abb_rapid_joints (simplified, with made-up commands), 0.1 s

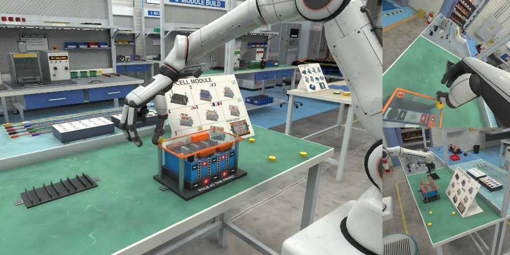R joints -12 25 87 23 71 -108, 627 266 152, -1 3 -100, 15 99 3, 29, tips 32 42 176, 34 92 178, 8 92 178, -14 57 94, -30 56 84. Torso joints 496. Base. Camera -107 625 438, 78 -56 -30, -58 -81 1
MoveAbsJ [-12.0,25.4,87.0,23.0,70.9,-108.0], v10, fine, tool0;
g_MoveTo 28.6;
Set_thumb [31.9,42.0,176.3];
Set_index [34.0,91.8,177.6];
Set_middle [8.5,92.0,178.0];
Set_ring [-13.8,57.4,94.0];
Set_little [-30.1,55.8,84.3];
Set_torso [495.7];
Set_base [0.0,0.0,0.0];

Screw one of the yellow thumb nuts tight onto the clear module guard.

MoveAbsJ [-9.9,27.8,83.4,21.4,75.4,-113.2], v150, fine, tool0;
g_MoveTo 29.5;
Set_thumb [19.5,41.3,175.8];
Set_middle [8.4,92.3,178.0];
Set_ring [-13.8,57.4,93.7];
Set_little [-30.0,55.9,84.0];
